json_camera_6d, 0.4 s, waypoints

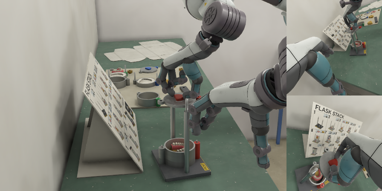R 101 4 1098, 3 92 38, -82 -19 54, 14, tips 25 34 134, 26 80 136, 8 55 79. L 169 88 750, 0 83 56, 70 40 -60, 119, tips 22 14 152, 30 -130 154, 6 -130 154. Base. Camera 620, -4 -93 -36
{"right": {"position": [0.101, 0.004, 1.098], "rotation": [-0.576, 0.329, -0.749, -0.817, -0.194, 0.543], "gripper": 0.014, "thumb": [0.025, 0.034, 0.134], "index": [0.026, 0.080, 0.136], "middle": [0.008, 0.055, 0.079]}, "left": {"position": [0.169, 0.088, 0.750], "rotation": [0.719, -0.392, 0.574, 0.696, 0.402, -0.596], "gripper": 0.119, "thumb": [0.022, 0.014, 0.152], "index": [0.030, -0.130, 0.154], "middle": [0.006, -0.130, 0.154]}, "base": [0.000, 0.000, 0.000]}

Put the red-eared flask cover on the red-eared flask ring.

{"right": {"position": [0.105, 0.094, 1.133], "rotation": [-0.557, 0.324, -0.764, -0.830, -0.184, 0.527], "gripper": 0.000, "thumb": [0.025, 0.045, 0.129], "index": [0.028, 0.067, 0.130], "middle": [0.009, 0.055, 0.078]}, "left": {"position": [0.168, 0.087, 0.751], "rotation": [0.716, -0.392, 0.578, 0.698, 0.399, -0.594], "gripper": 0.119, "thumb": [0.022, 0.014, 0.152], "index": [0.030, -0.130, 0.154], "middle": [0.006, -0.130, 0.154]}, "base": [0.000, 0.000, 0.000]}
